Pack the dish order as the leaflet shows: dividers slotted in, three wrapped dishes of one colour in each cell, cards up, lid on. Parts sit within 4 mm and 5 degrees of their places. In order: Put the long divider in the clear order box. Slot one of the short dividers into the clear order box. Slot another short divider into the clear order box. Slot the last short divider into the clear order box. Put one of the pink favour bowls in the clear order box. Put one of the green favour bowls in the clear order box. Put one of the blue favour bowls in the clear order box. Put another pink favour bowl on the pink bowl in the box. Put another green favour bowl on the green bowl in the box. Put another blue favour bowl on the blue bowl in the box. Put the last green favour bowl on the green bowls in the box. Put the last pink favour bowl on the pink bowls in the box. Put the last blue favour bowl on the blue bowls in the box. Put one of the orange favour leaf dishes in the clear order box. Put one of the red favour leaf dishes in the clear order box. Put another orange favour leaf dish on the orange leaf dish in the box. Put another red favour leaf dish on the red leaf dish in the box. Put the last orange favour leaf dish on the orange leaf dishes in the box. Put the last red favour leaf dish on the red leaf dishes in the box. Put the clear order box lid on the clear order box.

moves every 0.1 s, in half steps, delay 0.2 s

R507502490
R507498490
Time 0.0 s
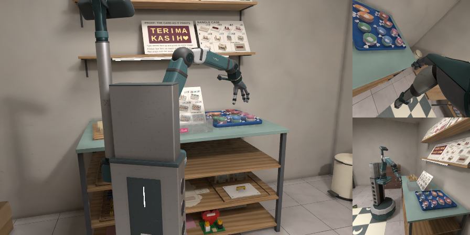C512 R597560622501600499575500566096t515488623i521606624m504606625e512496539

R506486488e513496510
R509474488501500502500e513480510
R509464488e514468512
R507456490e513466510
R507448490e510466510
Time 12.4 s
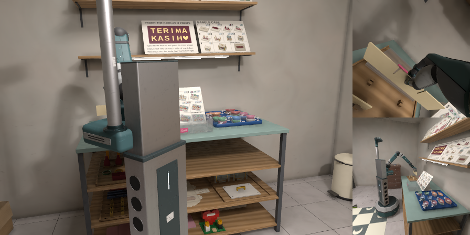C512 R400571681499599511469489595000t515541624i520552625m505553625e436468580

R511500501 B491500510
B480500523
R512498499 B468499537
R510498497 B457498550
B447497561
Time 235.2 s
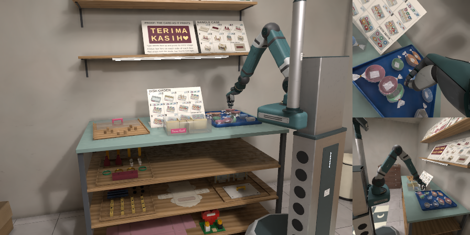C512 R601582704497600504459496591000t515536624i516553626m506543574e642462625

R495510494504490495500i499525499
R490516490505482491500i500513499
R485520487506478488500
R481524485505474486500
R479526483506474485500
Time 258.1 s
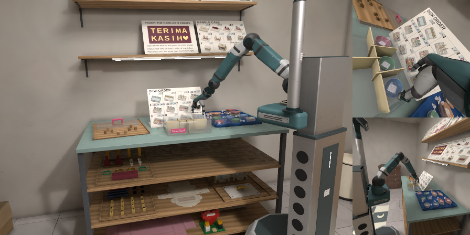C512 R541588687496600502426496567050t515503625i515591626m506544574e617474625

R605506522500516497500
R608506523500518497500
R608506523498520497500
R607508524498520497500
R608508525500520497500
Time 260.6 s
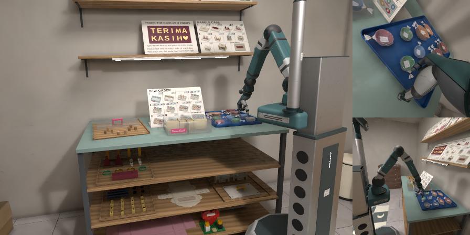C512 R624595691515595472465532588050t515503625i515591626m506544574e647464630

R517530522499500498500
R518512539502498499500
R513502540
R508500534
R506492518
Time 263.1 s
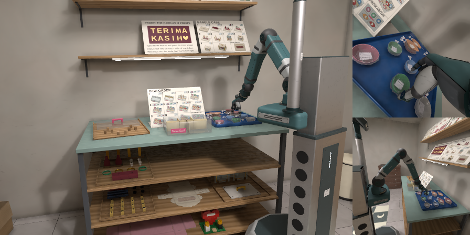C512 R613598707501600500465500594050t515503625i515591626m506544574e643468635

R504530499
R504518499
hold
hold
hold
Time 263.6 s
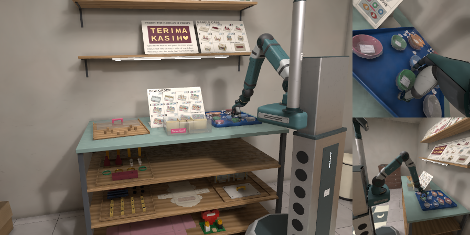C512 R613606707501600500466500594050t515503625i515591626m506544574e641474641

Rt500504500i500497500
hold
Ri500497500
Rt501503500i500497500
Rt501503500i500497500
Rt500503500i500497500
Rt500503500i500496500
Rt500503500
Rt500501500i500498500
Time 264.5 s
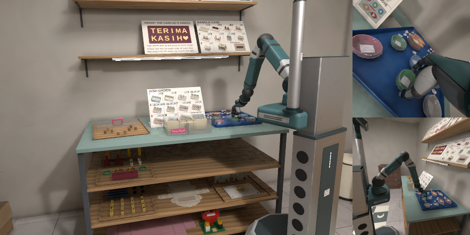C512 R613606707501600500466500594042t515508625i515586626m506544574e641474641

Rt500505500i500495500m500500497
hold
Rt500506500i500494500m500500497
Ri501494500m500500497
Rt501506500m500500497
Rm500500497
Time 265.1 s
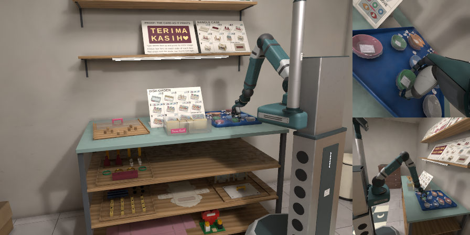C512 R613606707501600500466500594040t515509625i515584626m507544571e641474641

Rm500500497
hold
Rm500500497
hold
hold
R504492499
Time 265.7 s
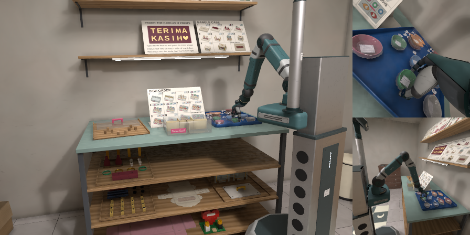C512 R613606707501600500466500594040t516509625i515584626m507544566e641474641

R504472499
R503450498
R499428496500498500500
R482422493500494500500
R448438485500488500500
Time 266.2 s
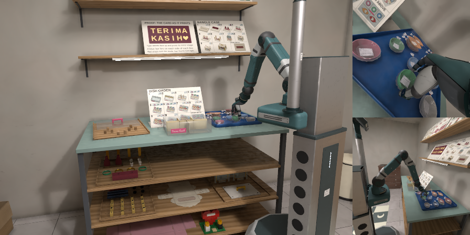C512 R613600707501600500466500594040t516509625i515584626m507544564e642471637

R419460477500480500500
R400478471500476500500
R391486470500476500500
R389492467500476500500
R386494464500476500500
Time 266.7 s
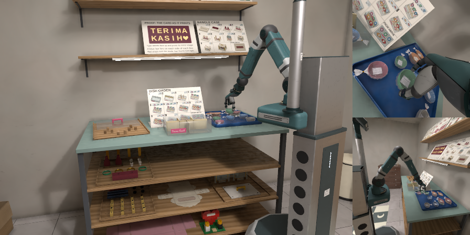C512 R597586703501600501454500589040t516509625i516584626m507544564e640464627

R386494464501478502500
R386494464501478502500
R384494463500478500500
R385496462500480500500
R385496462501482502500
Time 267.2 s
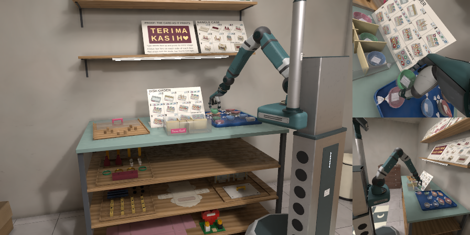C512 R568584695501600501436500577040t516509625i516584626m507544564e629467625

R387498461501482502500
R387498461500482500500
R388498463500482500500
R394498463501484502500
R408500465501488502500
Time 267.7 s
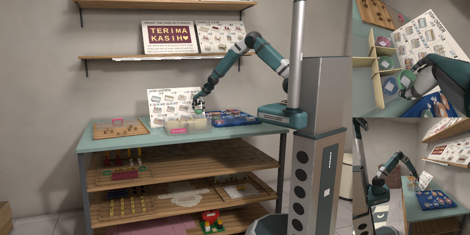C512 R542583688502600501424500565040t516509625i516584626m507544564e616474623

R432500471501492502500
R457500480501494502500
R479500486
hold
hold
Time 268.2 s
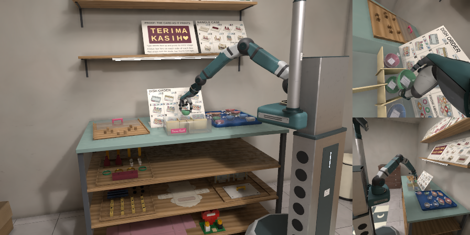C512 R518582681502600501416501555040t516509625i516584626m507544564e606481622

hold
R497506492
R495520491
R494536492500500497500
R495546494
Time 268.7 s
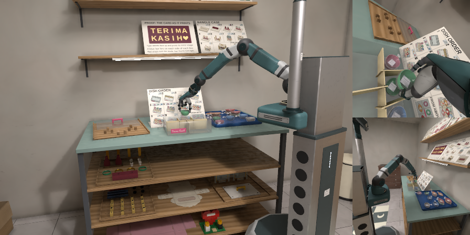C512 R517583681501600502416500554040t516509625i516584626m507544564e606482622

R498548494
R500548493
R500544493
R498534491
R498524491
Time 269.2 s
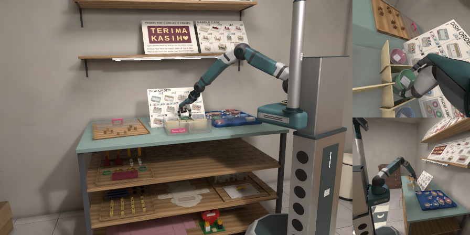C512 R517595681502600501416501554040t516509625i516584626m507544564e602488625

R500516493
R500512493
hold
hold
R498500494
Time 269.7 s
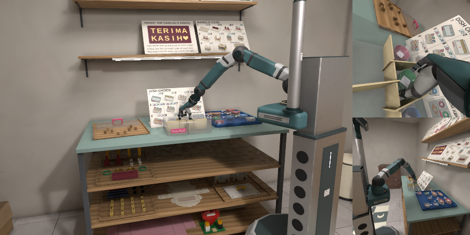C512 R517601681502600501416501554040t516509625i516584626m507544564e600492626

hold
Rt500504500i500496500
Rt500501500i500499500
Rt500498500i500502500
Rt500497500i500503500
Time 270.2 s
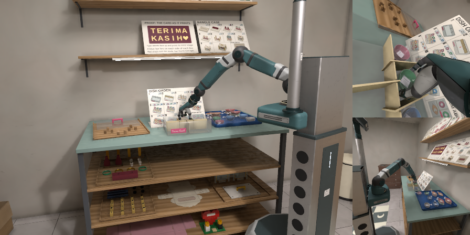C512 R517601681502600501416501554040t516509625i515584626m507544564e600492626

Rt500497500
Ri500502500m500500501
R498496491i500502500m500500504
R498484491m500500506
R500470493m500500506
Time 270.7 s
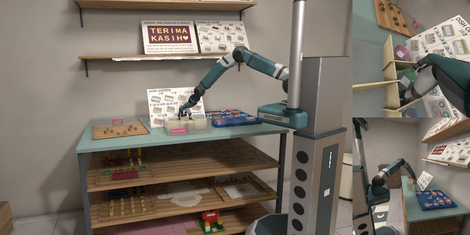C512 R517601681502600501416501554045t516506625i515587626m507544565e600492626

R500454493m500500505
R498446494m500500504
R497454492
R497468492
R500486493
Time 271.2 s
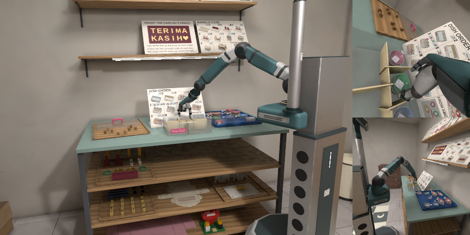C512 R517590681502600501416501554046t516505625i515588626m507543573e603487624

R500496493
hold
hold
R505500496t500497500i500503500
R521502504500504500500
R542502518500508500500
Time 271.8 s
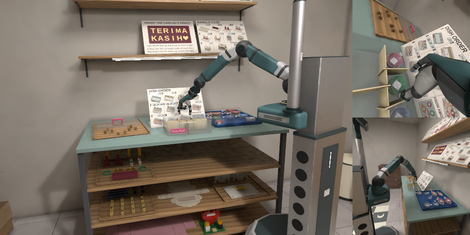C512 R517587681502600501416501554046t516505625i515588626m507544574e604484623

R567504532500512500500
R583504539500516500500
R593506545500518500500
R596506550500518500500
R599506550500520500500
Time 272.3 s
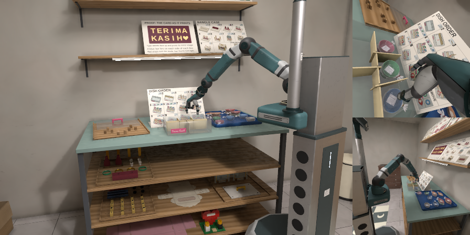C512 R533588689502600501422501563050t516503625i515591626m507544574e610480626

R599506550500520500500
R599506550502520499500
R599506553502520499500
R601506553502520499500
R601506553500520500500
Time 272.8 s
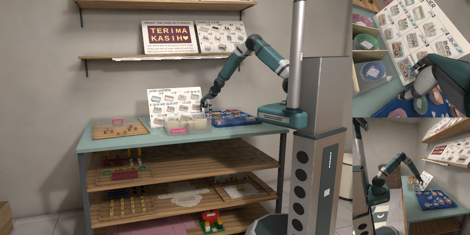C512 R559589703502600501435501576050t516503625i515591626m507544574e621476631

R600506552500522500500
R603506552500522500500
R604506554502520499500
R601504553502520499500
R596506550500520500500
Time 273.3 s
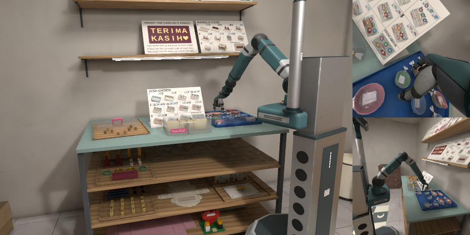C512 R584591718501600500451500587050t516503625i515591626m507544574e631474637

R586504543500516500500
R566504530502512499500
R545504519502508499500
R525502509
hold
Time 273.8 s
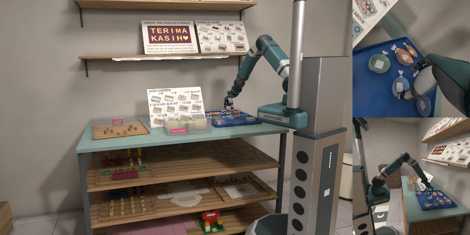C512 R604592729502600500464500593050t516503625i515591626m507544574e640476642

hold
hold
R504500502504500502500
R499502511508500504500
R494502522515500506500
R488504537526500510500
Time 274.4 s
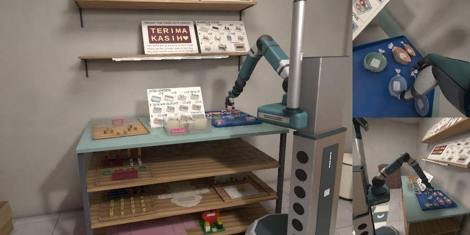C512 R606592731501600502465498594050t516503625i515591626m507544574e641476643

R485504547533500513500
R482506549535500513500
R482510549535500513500
R484522545533500513500
R490536536526500510500
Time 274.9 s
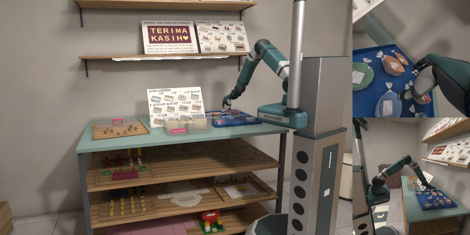C512 R601593741493597524466475591050t516503625i515591626m507544574e639481647

R495548519515500506500
R494546499
R483530481501498504500
R474512467500496507500
R476504455499496506500
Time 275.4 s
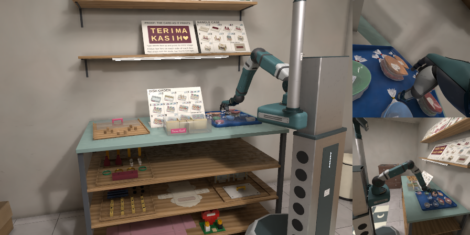C512 R597603749485590541469457585050t516503625i515591626m507544574e636494655

R481500449498496507500
R491500446
R503502445498498504500
R514500446
R524502449500500500500
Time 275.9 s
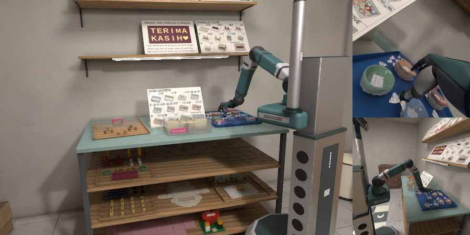C512 R591603737480590540469456584050t516503625i515591626m507544574e633491652

R533502454500500497500
R540502464500502497500
R548500473502502496500
R554502481502504493500
R557502492503504490500
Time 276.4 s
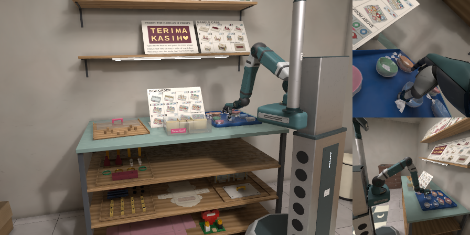C512 R599603725481590540469456584050t516503625i515591626m507544574e634486649

R555500503503504490500
R555500516503504490500
R552502525503504490500
R546502533504504492500
R538500539502504493500
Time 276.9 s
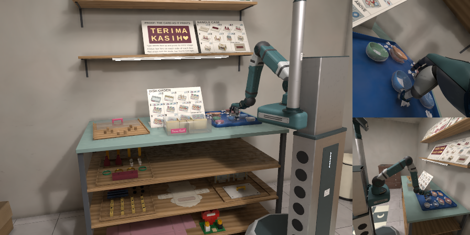C512 R611603725489590543469456584050t516503625i515591626m507544574e640485650

R528500536502502496500
R519500528502502496500
R512500516
hold
hold
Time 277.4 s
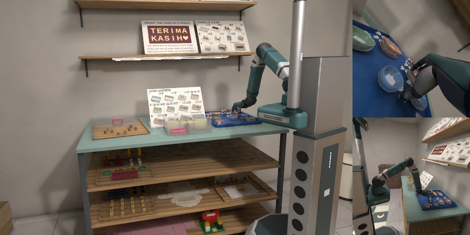C512 R619603735496589545469456584050t516503625i515591626m507544574e643487652

hold
R504500512
R502500529
R502500529
R502498516
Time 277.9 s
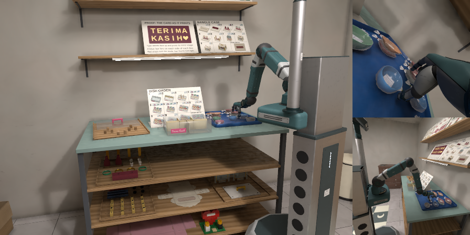C512 R619603737496589545469456584050t516503625i515591626m507544574e644487653

R504482502498500501500
R504464492
R497458482487498500500
R489466476474496495500
R484476472465496494500
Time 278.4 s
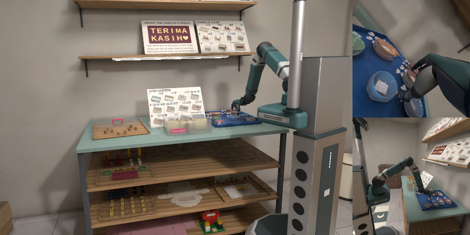C512 R618598739496590543469458585050t516503625i515591626m507544574e644485652

R481486472464496492500
R479492473464496492500
R479494476467496493500
R484496479474498495500
R491498485482498496500
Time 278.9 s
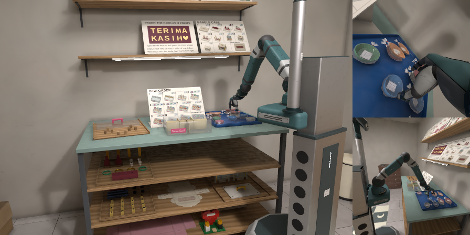C512 R613594731502599514464488593050t516503625i515591626m507544574e643476644

R495498491489498499500
hold
hold
hold
R506506501501502502500
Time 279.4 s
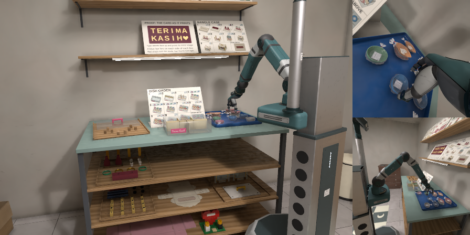C512 R610593728505600502463500593050t516503625i515591626m507544574e642475642

R507522502500504503500
R508538504498506504500
R508550504498506504500
R507548502500504503500
R506538498
R506524498
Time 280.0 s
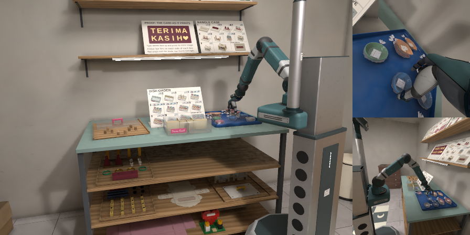C512 R611599729503600501466500594050t516503625i515591626m507544574e641479646

hold
R504502499
hold
hold
Rt500504500i500497500
hold
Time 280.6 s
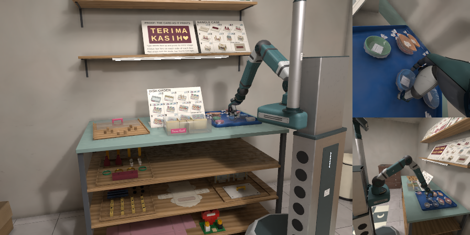C512 R611606729502600501467500595047t515504625i515590626m507544574e641483649

Ri500497500
Rt500504500i500497500
Ri500497500
Rt500503500i500497500
Rt500503500i500497500
Ri500497500
Rt500499500i500500499
Rt500504500i500496500m500500499
Rt500505500i500495500m500500497
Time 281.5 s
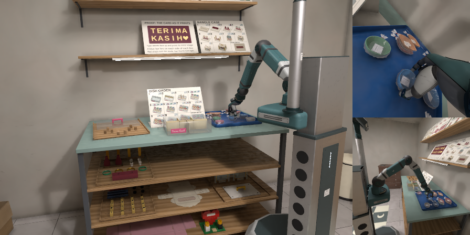C512 R611606729502600501467500595040t515509625i515585626m507544574e641483649

Rt500507500i500493500
Rm500500497
R504494499m500500497
R504476499m500500497
R503454498m500500497
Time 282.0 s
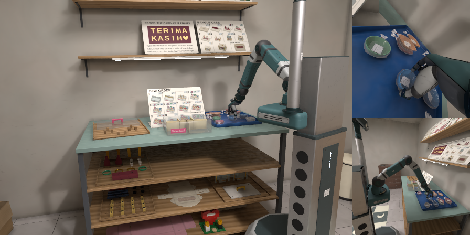C512 R611606729502600501467500595039t515510625i515584625m507544570e641483649

R502432496
R489426489500496500500m500500497
R461438472500492500500
R434458457498486501500
R420478448498482501500
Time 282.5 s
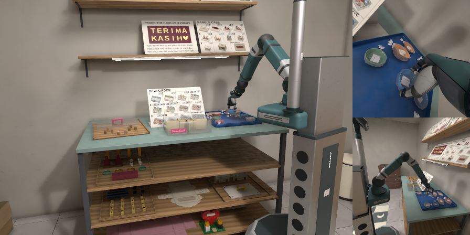C512 R608591727502600501466500594039t515510625i515584625m507544566e642475642

R413490443500482500500
R409492441500480503500
R405494439500480503500
R405494439498480501500
R405494439498480501500
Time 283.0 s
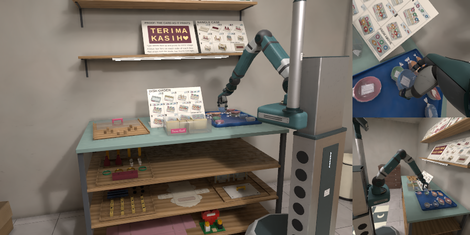C512 R586586713501600501451500587039t515510625i515584625m507544565e635470633

R404494438500480503500
R404494438500480503500
R406494436498480501500
R406494436498482501500
R410494438498484501500
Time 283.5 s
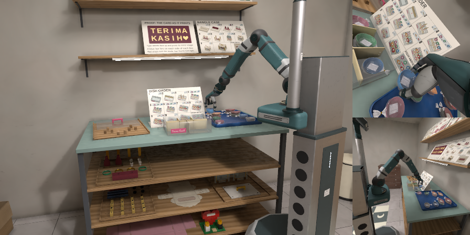C512 R562584698500600501435500576039t515510625i515584625m507544565e626470627

R421496447500486500500
R441496460501488502500
R462496471
R483498481500498500500
R491500489
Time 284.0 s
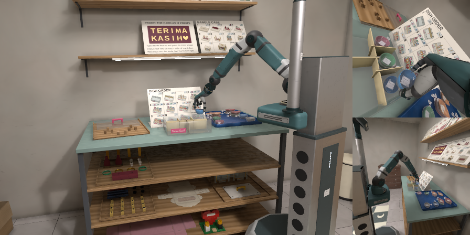C512 R543583686500600500426500567039t515510625i515584625m507544565e619471623

hold
hold
R498506494
R495522494499502498500
R494536495496502498500
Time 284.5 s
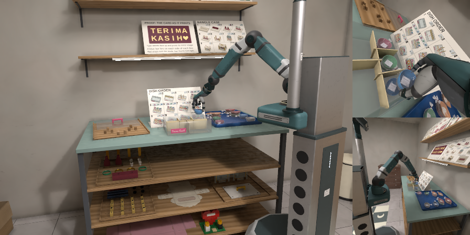C512 R541583685500600500425500566039t515510625i515584625m507544565e618472622

R495546494
R498548494
R498548494
R498544494
R498534494
